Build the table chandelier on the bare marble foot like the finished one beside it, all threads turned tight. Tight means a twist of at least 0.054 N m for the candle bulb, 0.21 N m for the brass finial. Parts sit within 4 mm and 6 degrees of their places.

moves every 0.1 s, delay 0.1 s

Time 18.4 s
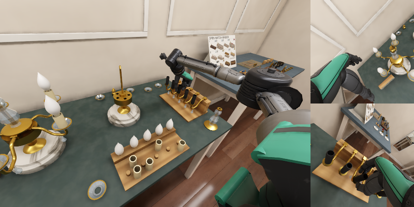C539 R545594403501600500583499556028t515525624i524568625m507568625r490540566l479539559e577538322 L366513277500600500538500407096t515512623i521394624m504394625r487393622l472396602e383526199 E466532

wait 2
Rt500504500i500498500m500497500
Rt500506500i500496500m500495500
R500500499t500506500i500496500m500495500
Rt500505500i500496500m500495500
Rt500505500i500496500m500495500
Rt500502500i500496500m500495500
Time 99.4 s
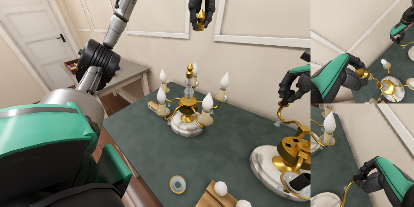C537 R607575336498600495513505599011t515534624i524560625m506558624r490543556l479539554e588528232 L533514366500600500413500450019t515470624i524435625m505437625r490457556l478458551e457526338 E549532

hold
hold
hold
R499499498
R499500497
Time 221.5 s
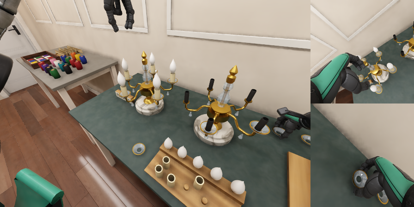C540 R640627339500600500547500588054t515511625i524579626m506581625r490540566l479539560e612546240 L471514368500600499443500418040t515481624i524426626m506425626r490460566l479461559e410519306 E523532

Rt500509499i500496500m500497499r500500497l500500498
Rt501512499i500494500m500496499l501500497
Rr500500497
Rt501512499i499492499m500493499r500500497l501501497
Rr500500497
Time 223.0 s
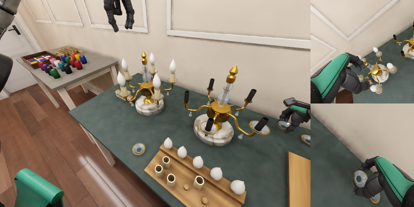C540 R639616339500600500547499588050t515513625i524578625m506579625r490542557l478541551e614539237 L471514368500600499443499418040t515481624i524426626m506425626r490460566l479461559e410519305 E523532

R477437510500494501500e500474499
R471439513499493501500
R464444516499491501500
R457450518500489501500
R451459521500488501500
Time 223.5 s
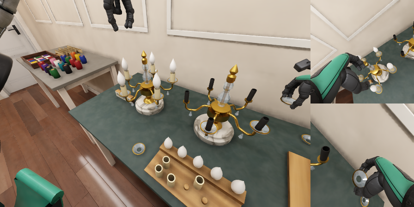C540 R626581345500600500537500593050t515513625i524578625m506579625r490543556l478542551e614527237 L471514368500600499443500418040t515481624i524426626m506425626r490460566l479461559e410519306 E523532

R449467523500487501500e483486523
R454480522500488501500
R463492517500490501500
R476506510500494501500
R487509506500497501500
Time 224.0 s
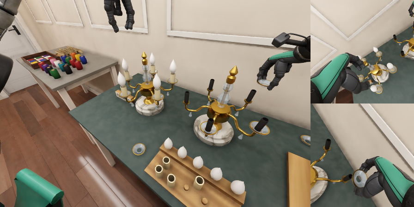C540 R605568355498600500518500598050t515513625i524578625m506579625r490543556l478542551e607523247 L471514368500600499443500418040t515481624i524426626m506425626r490460566l479461559e410519306 E523532

R496507502
hold
R500499500501500500500
hold
hold
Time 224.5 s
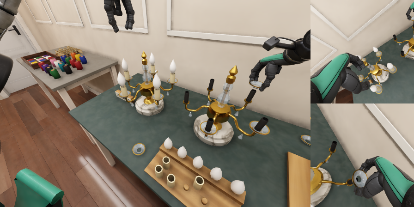C540 R600571357497600500514500599050t515513625i524578625m506579625r490543556l478542551e605524248 L471514368500600499443500418040t515481624i524426626m506425626r490460566l479461559e410519306 E523532

R500505500500500499500
R500510500499500499500
R500510499
R500507499
R500509500
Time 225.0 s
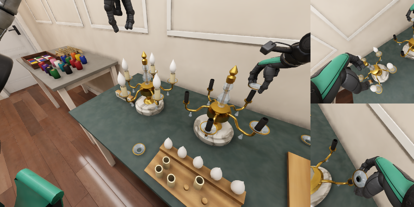C540 R600574357498600499514501599050t515513625i524578625m506579625r490543556l478542551e605525249 L471514368500600499443500418040t515481624i524426626m506425626r490460566l479461559e410519306 E523532

R500513500
R500518500
R500521499
R499522500e501506499
R499521500e500504501
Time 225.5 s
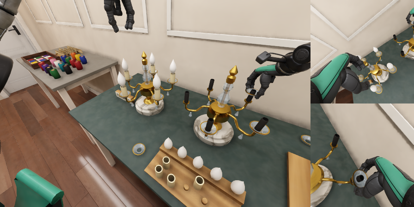C540 R600581357498600499514501599050t515513625i524578625m506579625r490543556l478542551e606528249 L471514368500600499443500418040t515481624i524426626m506425626r490460566l479461559e410519306 E523532

R499515500
R500510500
R500505499
hold
hold
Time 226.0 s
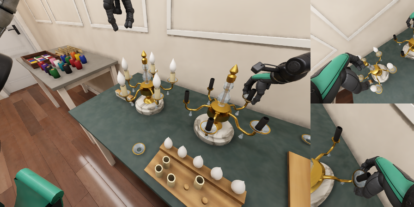C540 R599588357498600499514501599050t515513625i524578625m506579625r490543556l478542551e606529249 L471514368500600499443500418040t515481624i524426626m506425626r490460566l479461559e410519305 E523532

hold
E492500
E468500
E434500
E402500
E385500
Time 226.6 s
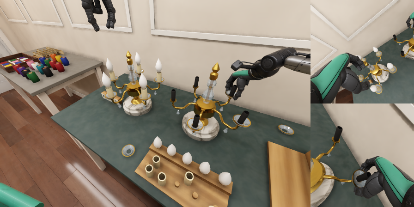C540 R579588370498600499499501600050t515513625i524578625m506579625r490543556l478542551e601529264 L451513362500600499456500410040t515481624i524426626m506425626r490460566l479461559e399519291 E514532

E387500
E410500
E444500
hold
hold
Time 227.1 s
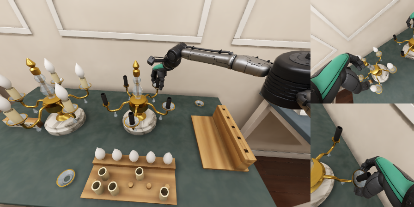C540 R504588390499600498454501589050t515513625i524578625m506579625r490543556l478542551e573529306 L394513324500600500502500400040t515481624i524426626m506425626r490460566l479461559e381519238 E487532

hold
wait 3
R500499500500499500500t501508499i499495499m500497499
R500499500501498500500t500502500i500499500m500499500
R500500500501497500500t500499500i500501500m500501500
R500499500500497500500t500499500i500502500m500502500
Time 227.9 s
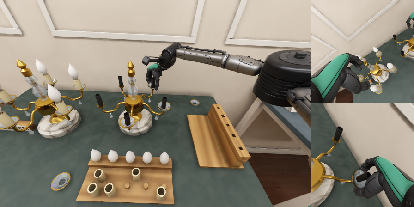C540 R501588390499600499451501587051t515512624i524578625m506579625r490543556l478542551e571529308 L392513322500600500504500400040t515481624i524426626m506425626r490460566l479461559e380519236 E486532

R501490500t500498500i500502500m500502500
R501479499t500498500i500503500m500503500
R504464499t500494500i500507500m500507500r500499502l500499501
R511459501500502500500t500493500i500508500m500508500r500497503l500500503
R531478505500507500500t500495500i500506500r500498506l500499503
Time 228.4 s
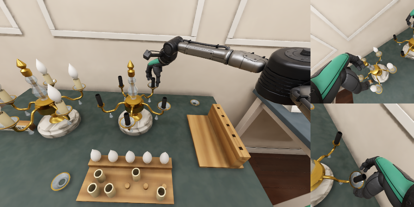C540 R502580390499600499448501586060t515509625i524584625m506584625r490542556l478541551e572527307 L392513322500600499504499400040t515481624i524426626m506425626r490460566l479461559e380519236 E486532

R550505509500512500500r500499504l501498506e526499492
R561527512500514499500e529504490
R559533512501514500500r500500502l500500503
R556538511501514500500r500500502l500500502
R555539510500513500500r500500502
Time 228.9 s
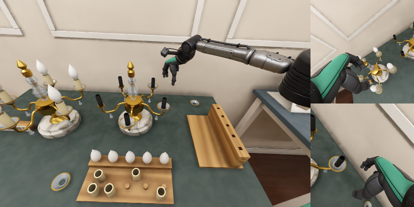C540 R525583395499600500466500594071t515504625i524589625m506589625r490540562l478539558e584527303 L392514323500600500504500400040t515481624i524426626m506425626r490460566l479461559e380519236 E486532

R554540510500513499500r500500502
R554541510500513499500r500500502e510514495
R553542510500513499500e506514497
R551541510501512500500e503515499
R544536508501510500500
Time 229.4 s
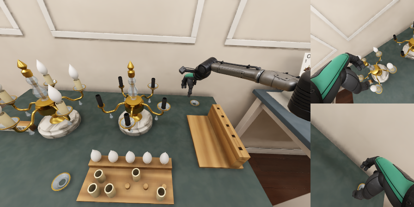C540 R550602399500600500486500599071t515503625i524589625m506589625r490540565l478539559e591535300 L392514323500600500504500400040t515481624i524426626m506425626r490460566l479461559e380519236 E486532

R534527507501508500500
R523518505500506499500
R515512503500504499500
R507505501
R502502500
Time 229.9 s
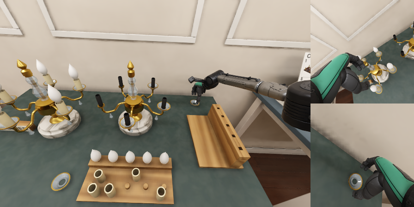C540 R569617403500600500502500600071t515503625i524589625m506589625r490540566l478539559e590541300 L392514322500600500504500400040t515481624i524426626m506425626r490460566l479461559e380519236 E486532

hold
hold
R499506499t500502500i500497500m500497500
R499512499i500499500m500499500
R500517499t500507500i500497500m500497500r500500499l501500499
R501517500t500499500i500499500m500499500r500500501l501500500
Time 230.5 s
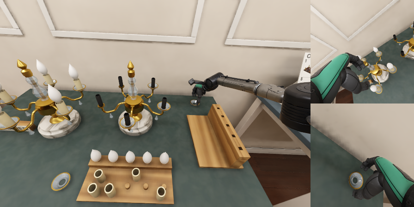C540 R570620403500600500502500600068t515505625i524588625m506588625r490540566l478539559e589543301 L392514323500600500504500400040t515481624i524426626m506425626r490460566l479461559e380519236 E486532

R500515500t500503500i500497500m500497500r500501500
R500509500t500499500i500499500m500499500r500500501
R500504500i500501500m500501500
Ri500501500m500501500
R500500500
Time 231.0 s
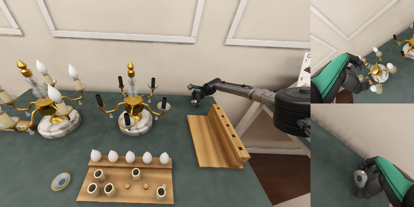C540 R570626403500600500502500600064t515507625i524586625m506586625r490540566l479539559e587546301 L392514323500600500504500400040t515481624i524426626m506425626r490460566l479461559e380519236 E486532

hold
Rt500502500i500497500m500497500
Rt500508500i500495500m500495500
Rt500510500i500495500m500495500
R500499500t500504500i500495500m500495500
Rt500498500i500495500m500495500
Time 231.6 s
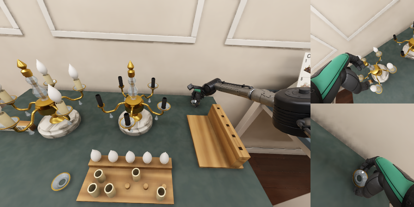C540 R570626403500600500502500600054t515514625i524582625m506582625r490540566l479539559e587547301 L392514323500600500504500400040t515481624i524426626m506425626r490460566l479461559e380519236 E486532

Rt500503500i500499500m500499500r500500499
Rt500510499i500499500m500499499r500500498l500500498
Rt501515498i499498500m500498499r500500497
R500498500t501511499i499495500m500495499r500500497l501500497
R500490499t501511499i499492499m500492499r500500497
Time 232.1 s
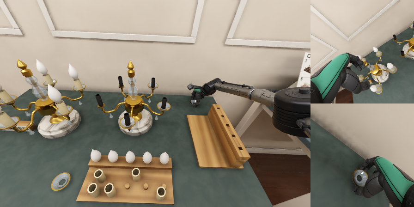C540 R570626403500600500502500600051t515515624i524582626m506582625r490540564l479539558e587546301 L392514323500600500504500400040t515481624i524426626m506425626r490460566l479461559e380519236 E486532

R499479499r500500497l501500498
R497463500m500493499r500500497l500500498e509480498
R491452502i500494499m500494499r500500497l500500498e507476498
R481444505500499500500e501476501
R470444506500498500500t500512498i499495500m500495499r500501497l500501498e493479505
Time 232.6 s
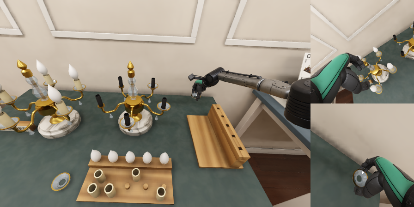C540 R567610404500600501502499600051t515514625i524580625m506580625r490540559l479539554e590539300 L392514323500600500504500400040t515481624i524426626m506425626r490460566l479461559e380519236 E486532

R460445508500497500500e484479509
R453451509499497500500
R448457508499497499500m500494499r499501499l500501499
R444461507500496499500
R442465504501496500500
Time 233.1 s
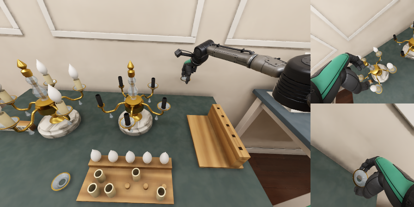C540 R545585408501600500497500600051t515514624i524580626m506580625r490541557l478541552e581530305 L392514322500600500504499400040t515481624i524426626m506425626r490460566l479461559e380519236 E486532

R440469501500496500500i500494499r500502499l500501499
R438472497500496500500e459486506
R436475493500495499500
R437478488501495499500
R437482484501495500500
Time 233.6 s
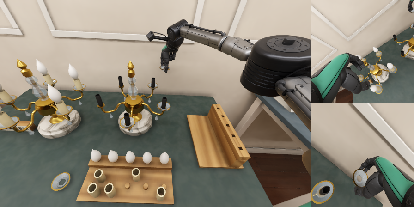C540 R513570407501600500489500599051t515514624i524580625m506580625r490543556l478542551e561523309 L392514322500600500504500400040t515481624i524426626m506425626r490460566l479461559e380519236 E486532

R439484479500495500500
R439486474500495500500e472490496
R441488468500495500500e477488496
R443491463500495500500e482489495
R447494459500496500500e485491496
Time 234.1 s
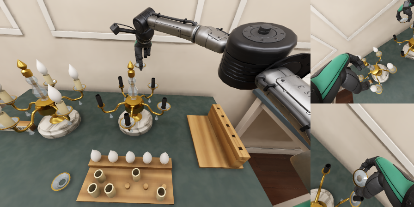C540 R485563396501600501481499598051t515514624i524580625m506580625r490543556l478542551e546519308 L392514323500600500504500400040t515481624i524426626m506425626r490460566l479461559e380519236 E486532

R449496455500496500500e487490495
R453500452500495499500e486491496
R455501449500495499500e487491495
R459506447500495500500e488492496
R463509447500496500500e488493495
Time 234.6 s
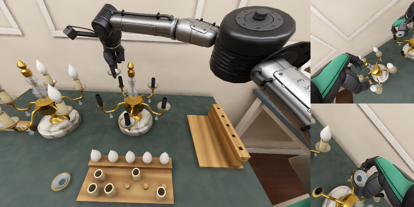C540 R456562370502600502472499596051t515514624i524580625m506580625r490543556l478542551e539514305 L392514322500600499504499400040t515481624i524426626m506425626r490460566l479461559e380519236 E486532

R471512455500497500500
R479514465499497500500
R488514479
R493512488t502512499i499494500
R498508495
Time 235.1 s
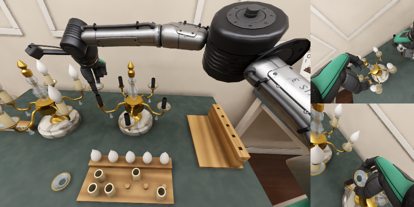C540 R445568353502600502468499595051t515514624i524580625m506580625r490543556l478542551e534513304 L392514323500600500504500400040t515481624i524426626m506425626r490460566l479461559e380519236 E486532

hold
hold
hold
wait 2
R500505500500500501500
R500509500
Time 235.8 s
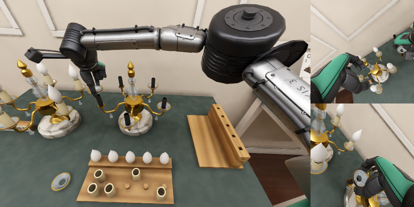C540 R444570351502600502468499595051t516514624i524580626m506580625r490543556l478542551e534514304 L392514323500600500504500400040t515481624i524426626m506425626r490460566l479461559e380519236 E486532

R500510500500500501500
R500507500t499512499
R500509500
R501513499
R501518499e498504501
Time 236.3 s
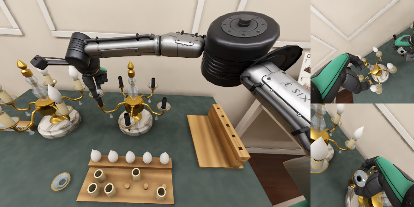C540 R444576352501600502468499595051t515514625i524580626m506580625r490543556l478542551e534516305 L392514323500600500504500400040t515481624i524426626m506425626r490460566l479461559e380519236 E486532

R501522500
R500522501
R501520500
R501515500
R501511500
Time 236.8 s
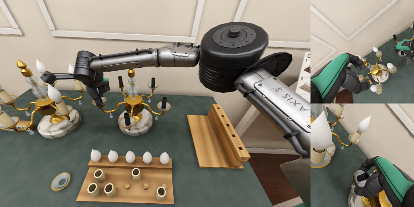C540 R444586351501600501468499595051t515514625i524580626m506580625r490543556l478542551e534520305 L392514322500600500504500400040t515481624i524426626m506425626r490460566l479461559e380519236 E486532

hold
Rt502512498i499494499
hold
hold
R500500500500499500500t500506500i500497500m500497500 L503508497500504500500t500506500i500495500m500495500
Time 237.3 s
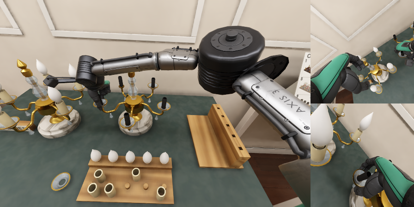C540 R444588351501600502468499595051t516514624i524580625m506580625r490543556l478542551e534521306 L392514322500600500504500400040t515481624i524426626m506425626r490460566l479461559e380519236 E486532

R500500500500498500500t499500500i500500501m500500501 L505519493500509500500t500511500i500489500m500489500
R500500500500497500500t499499500i500501500m500501500 L508533489500515500500t500514500i500486500m500486500
R500499499500497500500t499499500i500501500m500502500 L511544485500520500500
R500491499t500498500i500502499m500502499 L514555482500525499500
R500481499t500497500i500503500m500503500 L516560480500528499500
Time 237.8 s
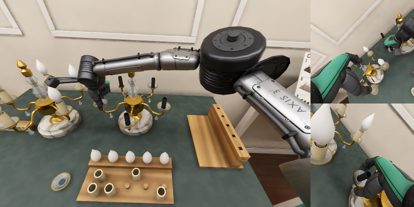C540 R444588351501600502464499593055t515512624i524582626m506582626r490543556l478542551e534521306 L396529318499600500480500402069t515495624i524411626m506411626r490460566l479461559e377526229 E486532

R500466500t500494500i500505500m500505500r500500503l500498503e503483497 L517562479500529499500e494516466
R502454499r500499504l500499503e503477495 L517562479500529499500
R509444500t500497500m500502500r500498507l501498506 L517562479500529499500
R517441500500499500500l501500503 L517563479500529499500
R528443502r500501503l500500503 L517563480500528500500
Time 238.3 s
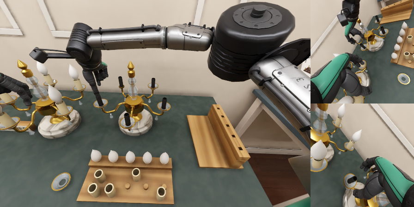C540 R447567352501600502464498593066t515506624i524587625m506587625r490541562l478540556e537513305 L405561307500600500434500425070t515496624i524411626m506410626r490460566l479461559e374534214 E486532

R536447503r500500502l500500502e534477496 L517562480500528500500
R544453504r500500502e540480495 L517562480500529499500
R549458504499499500500e544484494 L517562479500529499500
R553463504r500499501l500500501 L517562480501529500500
R555466505500499500500r500499501 L517559481501527500500
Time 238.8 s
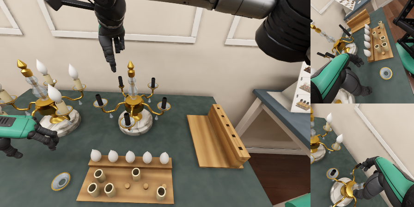C540 R467542353500600502463499593066t515506624i524587625m506587625r490541565l478540558e555503302 L414593297500600500406500466070t515496624i524411626m506410626r490460566l479461559e374539211 E486532

R558471505500499499500l501499501 L514551483500523500500
R559473505499498499500e546499487 L511539487500519500500
R560475505 L507527491500513500500
R561477506499499500500 L505517494500508500500
R561479505499499500500 L502508497500504500500
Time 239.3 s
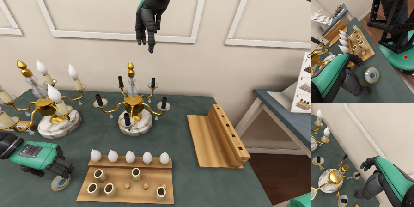C540 R497527356500600501461499592066t515506624i524587625m506587625r490540566l479539559e579501297 L419615290500600500400500500070t515496624i524411626m506410626r490460566l479461559e375546216 E486532

R562481505500499500500e536507483
R562482505500499500500e533507482 L500500500
R562484506500499500500e530509482
R562485506499498500500e526511484
R560487506e522510485
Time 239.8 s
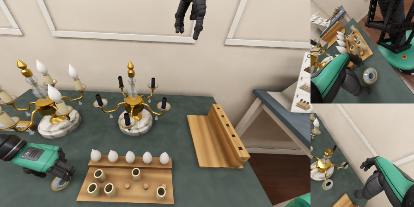C540 R529518359500600501459499591066t515506624i524587625m506587625r490540566l479539559e598506288 L420616289500600500400500502070t515496624i524411626m506410626r490460566l479461559e375547217 E486532

R550489504
R539493503
R526495502500499499500
R517497502
R508499501
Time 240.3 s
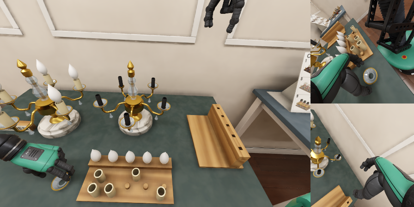C540 R550514360500600501457499590066t515506624i524587625m506587625r490540566l479539559e606510283 L420616289500600500400500502070t515496624i524411626m506410626r490460566l479461559e375547217 E486532

R503500500
hold
hold
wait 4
L500506498t500498500
L501512496t500491500i500503500m500504499r500500499
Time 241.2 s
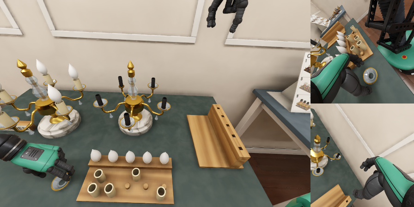C540 R552514360500600501457500590066t515506624i524587625m506587625r490540566l479539559e606510282 L420616289500600500400500502070t515496624i524411626m506410626r490460566l479461559e375547217 E486532

L502517496t500497500i500501500m500502500r499500500
L501517499t500494500i500503500m500503500e501502504
L500515500t500503500i500501500m500501500r500500501
L500510500
L500506499
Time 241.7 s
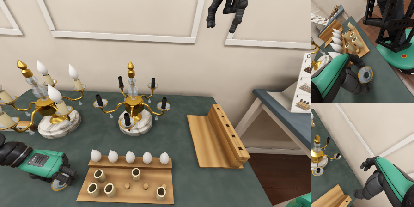C540 R552514361500600501457500590066t515506624i524587625m506587625r490540566l479539559e606511282 L420624288500600500400500502062t515491624i524413626m506414625r490460566l479461559e375549218 E486532

hold
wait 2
L501499500t500495500i500505500m500505500
Li500510500
Lt500495500i500505500m500505500
Lt500496500i500505500m500505500
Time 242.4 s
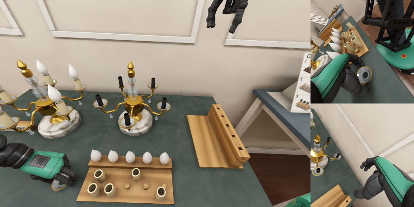C540 R552514361500600501457500590066t515506624i524587625m506587625r490540566l479539559e606511282 L420625288500600500400500502057t515490624i524418626m506418625r490460566l479461559e375549218 E486532

Lt499500500i500501500m501500500
Lt500496500i500503500m500501500r500500499
Lt500491499i500504499m500503499r500500497l500499498
L501498500t501488499i499506499m500505499l501500497
L500491500r500500497l501500497
